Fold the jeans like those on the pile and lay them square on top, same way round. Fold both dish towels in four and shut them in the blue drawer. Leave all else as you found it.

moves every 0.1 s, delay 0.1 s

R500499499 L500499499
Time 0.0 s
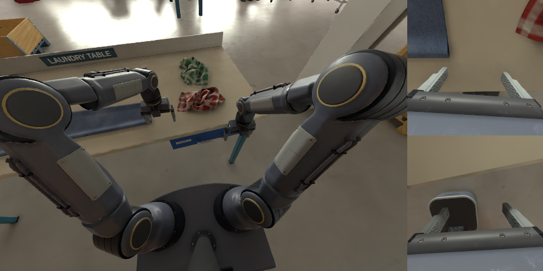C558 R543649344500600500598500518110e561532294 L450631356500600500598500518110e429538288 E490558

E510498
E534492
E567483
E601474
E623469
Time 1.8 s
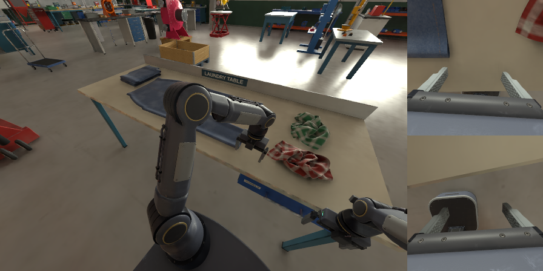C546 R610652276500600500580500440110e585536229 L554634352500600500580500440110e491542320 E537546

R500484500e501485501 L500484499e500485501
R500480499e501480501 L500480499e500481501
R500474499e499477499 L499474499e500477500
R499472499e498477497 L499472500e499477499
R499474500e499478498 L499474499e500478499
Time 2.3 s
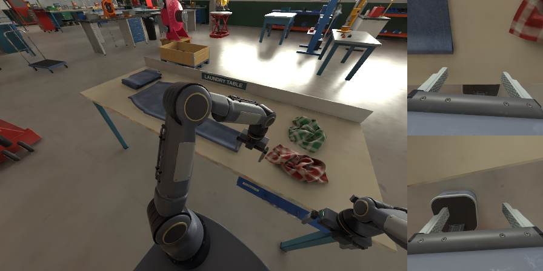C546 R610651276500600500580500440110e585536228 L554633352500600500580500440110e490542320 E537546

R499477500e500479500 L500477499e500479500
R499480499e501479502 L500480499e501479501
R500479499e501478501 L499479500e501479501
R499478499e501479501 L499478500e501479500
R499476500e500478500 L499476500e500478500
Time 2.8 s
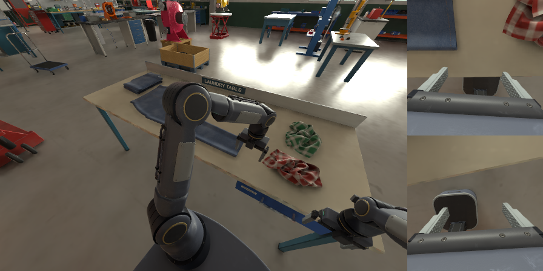C546 R610651276500600500580500440110e585536227 L554633352500600500580500440110e490542320 E537546

R499476500e500478500 L499476499e500478500
R500479499e501479502 L499479499e501479501
R500479499e501479502 L500480499e501479501
R499477499e500478501 L500477499e501478501
R499478500e500478501 L499477499e501478500
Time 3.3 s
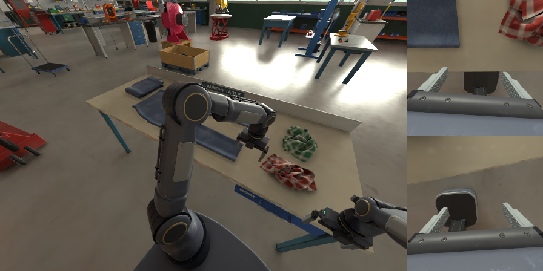C546 R610651276500600500580500440110e585536227 L554633352500600500580500440110e490542320 E537546

R499479499e500479502 L499478500e501479500
R499479499e500479501 L499479500e501479501
R499478500e500479501 L499479499e500479501
R499479500e501479502 L499480499e501479501
R500483499e502480506 L499483499e502480502
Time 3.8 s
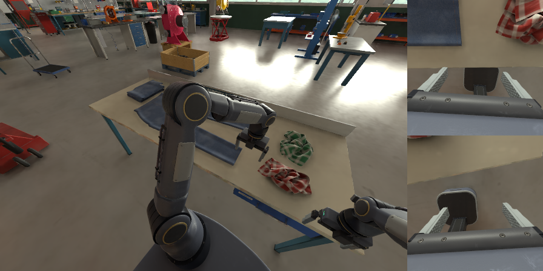C546 R610651276500600500580500440110e585536228 L554633352500600500580500440110e490542320 E537546

R500489499e502485505 L499489500e502485502
R499496499
L499499499
hold
hold
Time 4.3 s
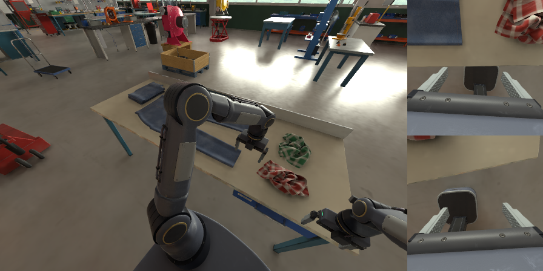C546 R610653276500600500580500440110e585536229 L554635351500600500580500440110e491542320 E537546

hold
hold
B500504500
B500509501
B500517501
B500523502
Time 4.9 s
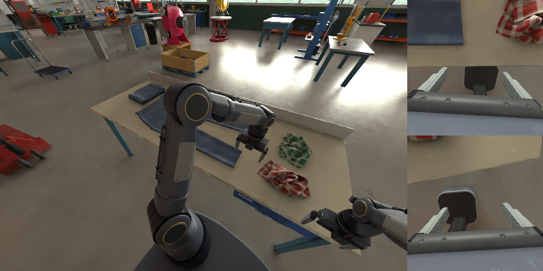C546 R610653276500600500580500440110e585536229 L554634352500600500580500440110e490542320 E537546

B501530502
B501535503
B501542503
B500548503
B500553503
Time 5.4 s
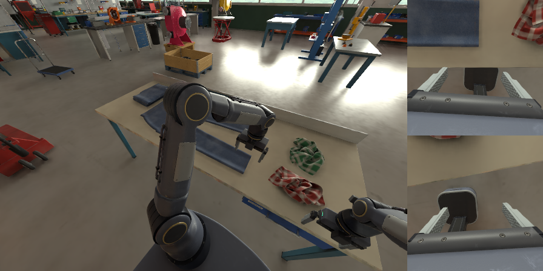C546 R610653276500600500580500440110e585536229 L554634352500600500580500440110e490542320 E537546

L498499500 B500557504
B501561505
B501565505
B501568505
B501572505
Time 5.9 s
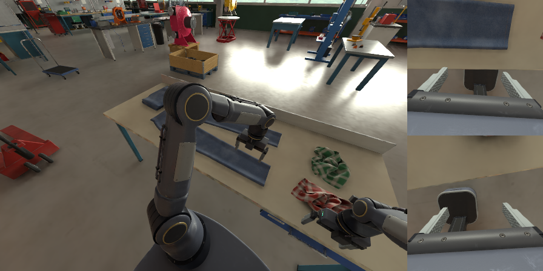C546 R610653276500600500580500440110e585536229 L554634352500600500580500440110e491542320 E537546

B501575505
B500575505
B500577506
B501577506
B501578506
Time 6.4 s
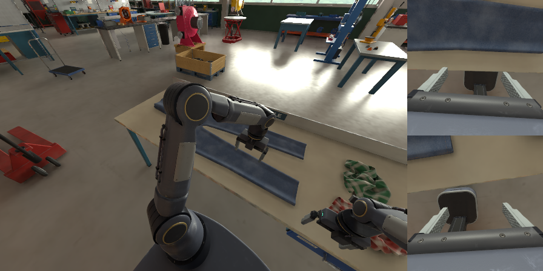C546 R610652276500600500580500440110e585536229 L554634352500600500580500440110e490542321 E537546

B501576505
B501575505
B501573505
B500571506
B500570505
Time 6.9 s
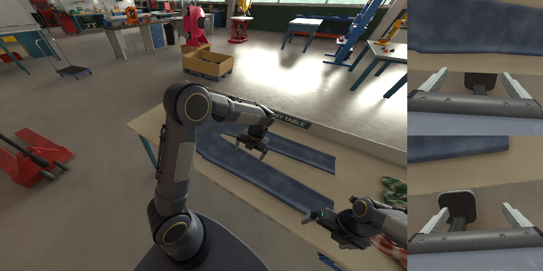C546 R610652276500600500580500440110e585536229 L554634352500600500580500440110e490542320 E537546

B501566505
B501563504
B501557504
B500552504
B500547504
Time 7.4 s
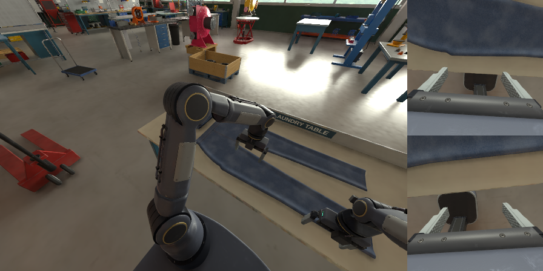C546 R610652276500600500580500440110e586536228 L554634351500600500580500440110e491542320 E537546

B500543503
B501536502
B501530502
B500524502
B500517501
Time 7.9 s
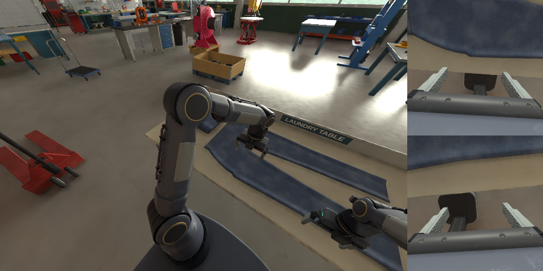C546 R610652276500600500580500440110e585536228 L554634351500600500580500440110e491542320 E537546

B500511501
hold
hold
hold
hold
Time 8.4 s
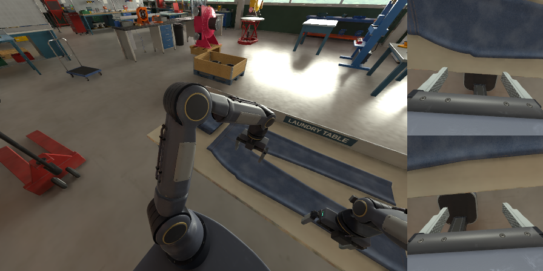C546 R610652276500600500580500440110e585536229 L554634352500600500580500440110e491542320 E537546

hold
hold
E489502
E464504
E434508
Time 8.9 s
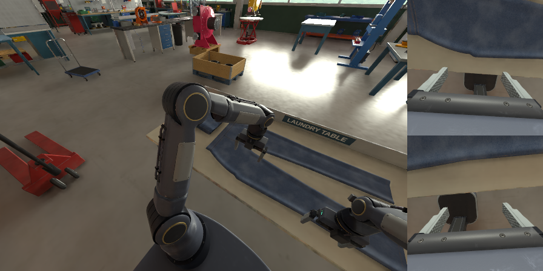C546 R608652280500600500582500443110e585536232 L550634354500600500582500443110e487542320 E535546

E411510
E410510
E430508
hold
hold
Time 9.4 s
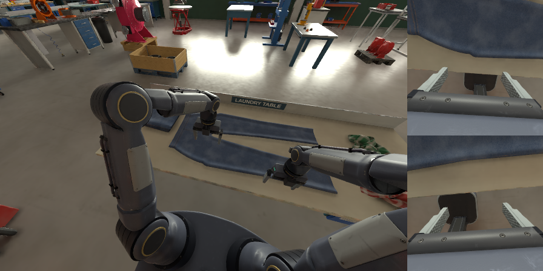C549 R582651318500600500598500479110e579535265 L500633363500600500598500479110e455541308 E513549

hold
hold
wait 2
L499500500
R502499502500496501500 L495502506502497500500
R504498505501492503500 L490506514503494501500
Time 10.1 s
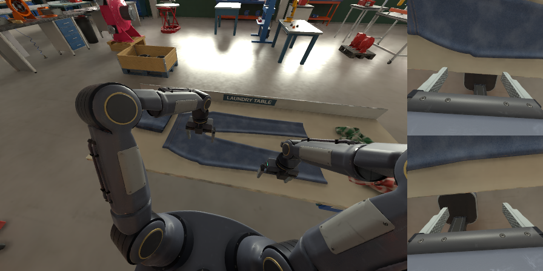C549 R580651319500600500598500481110e578535267 L497634364500600500598500481110e453541308 E511549

R507498508501488505500 L485510522505492502500
R508498509501485507500 L482512527507490502500
R509497510501483507500 L480513531508488502500
R509497510502483507500 L479513532507488502500
R508497511502484507500 L479513530507488503500
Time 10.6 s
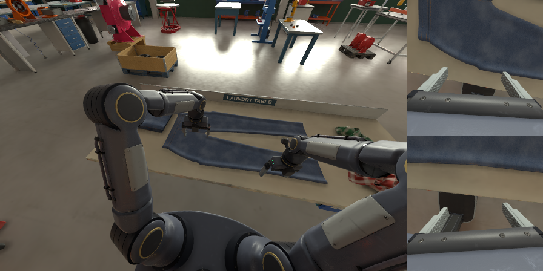C549 R584650324490599500599510506110e584538269 L488639377496599510600504499110e455544313 E511549

R508497510501484507500 L479513530507488503500
R509497510501483507500 L480514530508489502500
R510497510501483507500 L479514531508488502500
R509497510502484506500 L479512530508488503500
R509497510502483507500 L479513530507488503500
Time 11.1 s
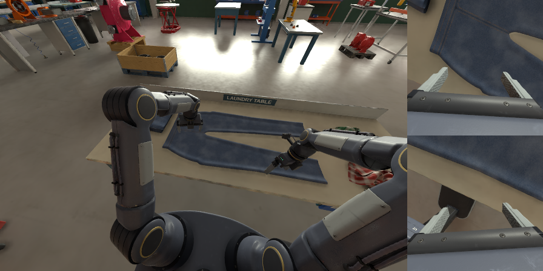C549 R589649330477597497591522534110e589542273 L478647393488597520598508521110e459550319 E511549

R508497509501483507500 L479513530507489502500
R509497509501484507500 L479513530507489502500
R509497510502484506500 L479512530508489502500
R509497509502484507500 L479512529508488503500
R509497509501483507500 L478513530508488503500
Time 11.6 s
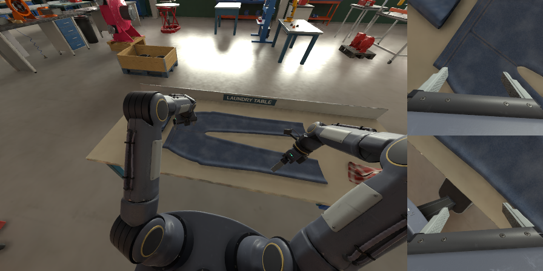C549 R593648335467594492574531560110e595548280 L467654409479593529591508541110e464559328 E511549

R510497510501483507500 L479513530507488502500
R509497510501483506500 L478513531508488502500
R509497509501484507500 L478513530508488503500
R510497508501484507500 L479513530508489503500
R510497509502483507500 L479512529507489502500
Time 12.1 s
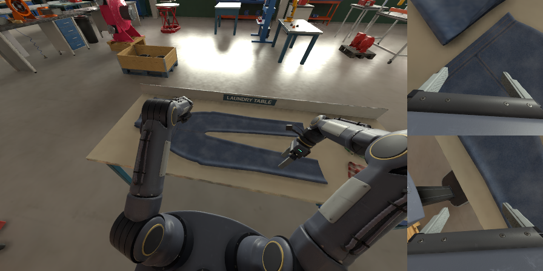C549 R598647341459590482549538579110e600556287 L456661425467588535579506561110e467573337 E511549

R509497509502483506500 L478512529507489502500
R509497509501484506500 L479512527507489502500
R508497507501487505500 L483510523506491502500
R505498504501491504500 L489506515505493502500
R502498501 L493502507
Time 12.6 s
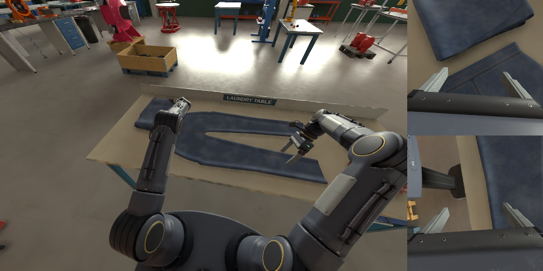C549 R603645345456586473522540589110e603565293 L446667438458583537567501574110e467590343 E511549

hold
hold
R499499499500500500500 L500500499
hold
hold
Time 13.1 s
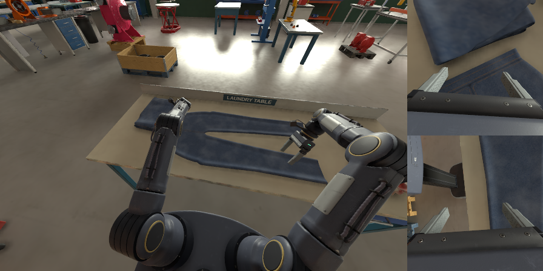C549 R604645345456585472519540590110e603566294 L445667440456582538566500576110e467591344 E511549

hold
hold
R499499499 L499498498
R499498498
L499498498
L499499498
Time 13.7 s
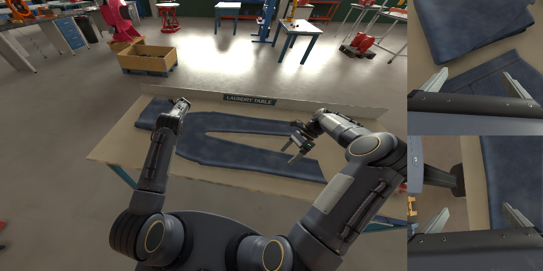C549 R604645345456585472519540590110e603565294 L445667440456582538566500575110e467591344 E511549

hold
hold
R504503503501499496497 L493500493500498499497
R511507506502498492493 L485500487500496499493
R517511510502497488500 L476499481500493499500
R522514512503497485494 L472500478499492499488
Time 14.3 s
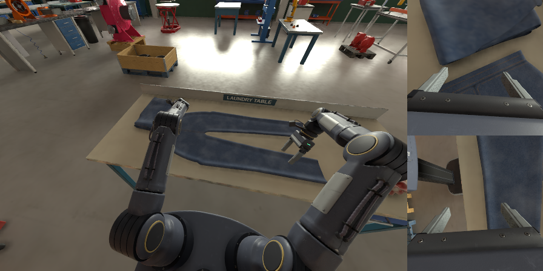C549 R608648348465589473520536591103e602566296 L440667435455582535562499579105e466587343 E511549

R524516514503497483500 L469500475499491498500
R524514514504497483495 L469501475499491498495
R524514513504496483500 L469500475499490499500
R524514513504496483495 L468500474499490499495
R524514514503496483500 L469500475499491499500
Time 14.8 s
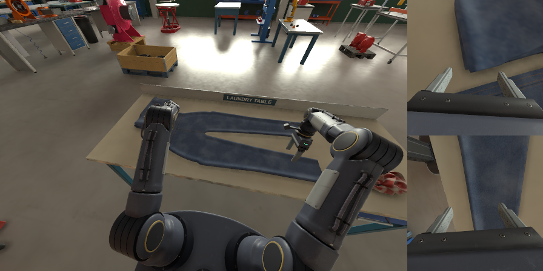C549 R620656355494597477524524594088e598568301 L425668423452584526548499588088e461579340 E511549

R524514514503497483495 L469500475499491498495
R525513514503497483500 L470501476499491498500
R524513514504496483496 L470500475500491499495
R524513514504496483500 L470500474499491499500
R524513514504496483495 L469500474499491499496
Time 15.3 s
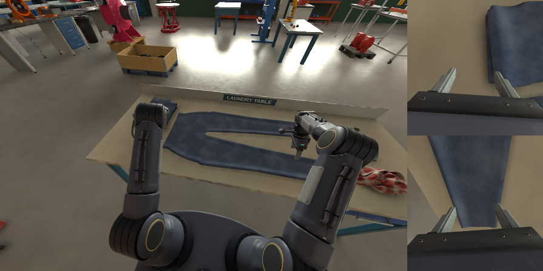C549 R633663363524596483523511597079e593572307 L409668410451585518533499594078e455573338 E511549

R525512514504497483500 L469500475499491498500
R524512514503497484500 L470501476500491498500
R519509511503497487500 L477500481500492499500
R513506507502497490500 L483500485499494500500
R507502503 L492499492
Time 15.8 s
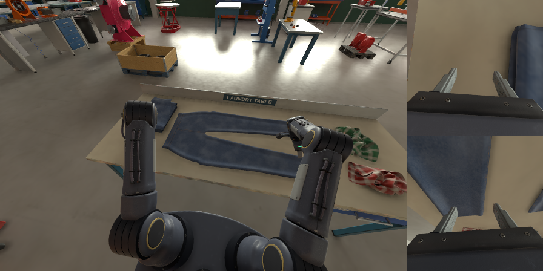C549 R644669370548587490519501598074e589578313 L396669400451587510519500598074e449571336 E511549

R502501500500500498497 L497499496500499500497
R500499499
hold
hold
hold
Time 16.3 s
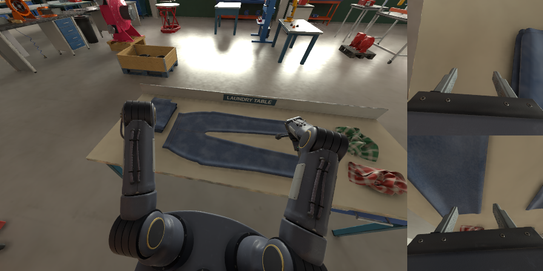C549 R644669370549586490519500598071e589579313 L395669399451587509519500598071e449571336 E511549

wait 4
R501499499
hold
R500500498
hold
R500499499
hold
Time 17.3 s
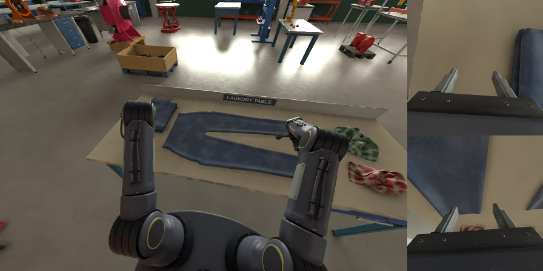C549 R644669370549586490519500598071e589579313 L395669399451587509519500598071e449571336 E511549

B505498500
B512495500
B522490500
L502500501 B531486500
B540483500
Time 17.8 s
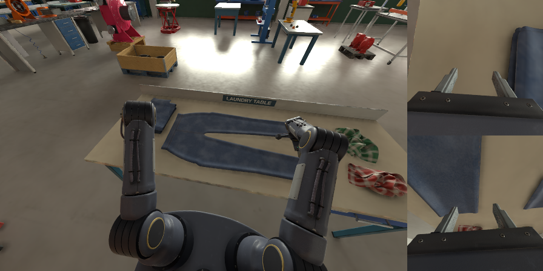C549 R645669371549586490519500598071e591579316 L396669400451587510519500598071e451571338 E511549

B548480500
B554477500
B558474500
B562472500
B567471500
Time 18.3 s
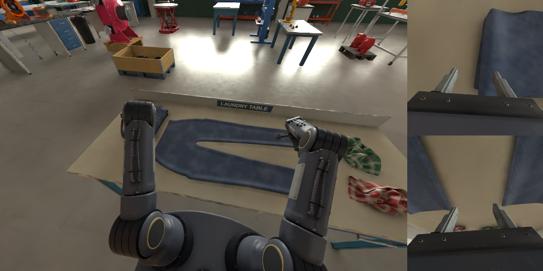C549 R645669371549586490519500598071e591579317 L396669400451587509519500598071e451571339 E511549

B568471500
B567472499
B564472500
B563473500
B557475500
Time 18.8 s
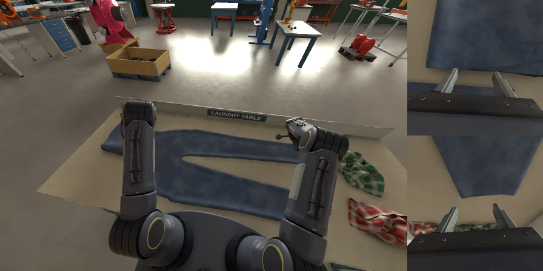C549 R645669370549586490519500598071e591579316 L395669399451587509519500598071e451571338 E511549

B553477499
B547479500
B540483500
B532486500
B523490500
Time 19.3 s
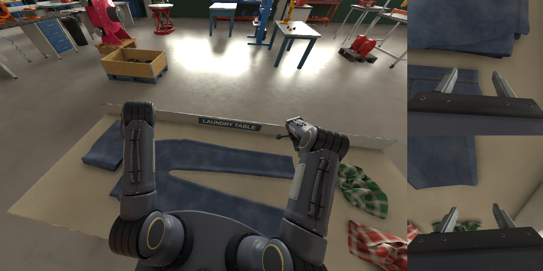C549 R644669370549587490519501598071e589579314 L395669399451587509518500598071e449571336 E511549

B514494500
hold
hold
hold
hold
